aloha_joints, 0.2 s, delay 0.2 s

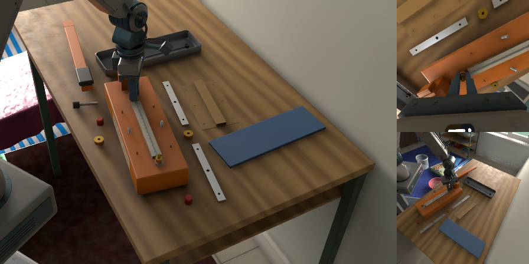R joints 19 25 9 115 -8 40 58, 497 -109 81, 0 -2 -100, -89 -46 1, 13. Torso joints 450. Base. Camera -327 -757 909, 64 36 -68, 52 -86 4
[0.332, 0.442, 0.150, 2.010, -0.147, 0.697, 1.007, 0.12, 0.450, 0.000, 0.000, 0.000]

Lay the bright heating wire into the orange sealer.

[0.335, 0.436, 0.152, 2.009, -0.144, 0.703, 1.003, 0.24, 0.450, 0.000, 0.000, 0.000]
